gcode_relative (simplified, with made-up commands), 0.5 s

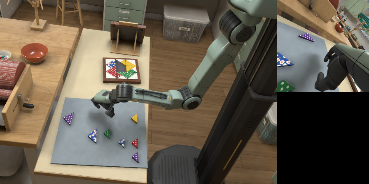R 592 40 56, -9 -14 -99, 81 -58 1, 28, tips 22 23 129, 22 89 131, 8 52 90, -13 48 79. Base. Camera 514 1056 1169, -6 -73 -68, -99 -4 13

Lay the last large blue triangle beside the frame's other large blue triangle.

G91 G1 X26.1 Y115.5 Z-14.7 A-2.3 B1.8 C30.9 S28.6
